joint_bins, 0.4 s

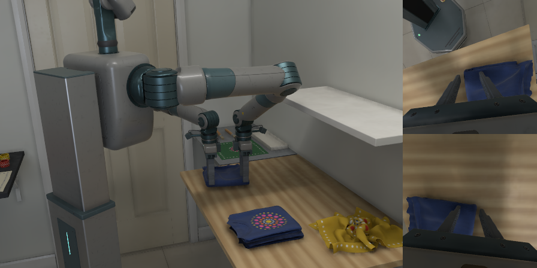R joints 90 25 -126 99 -97 55 117, 568 -138 38, 0 0 -100, -65 -76 0, 58. L joints 67 11 -97 104 64 -85 56, 458 -46 38, 0 1 -100, 65 76 0, 58. Torso joints 781. Base. Camera -724 -1213 764, 67 68 -30, 70 -71 -5

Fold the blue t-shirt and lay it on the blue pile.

123 127 127 124 125 126 128 115 125 128 126 124 125 131 126 115 128 128 128 128
